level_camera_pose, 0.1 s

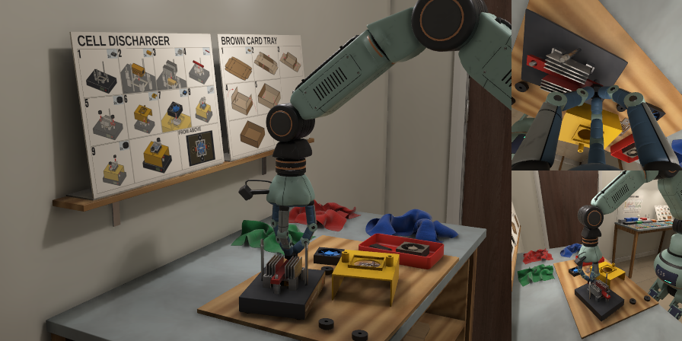R 65 395 1197, 0 100 0, 38 0 93, 8, tips 0 -13 147, 11 5 146, -10 6 146. Base. Camera 495, 0 20 98, 100 1 0
R516599549500600500538500593008t500500500i500500500m500500500 B500500500

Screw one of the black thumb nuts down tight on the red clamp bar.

R517600549501600500579500561017t500501500i502506503m492503503
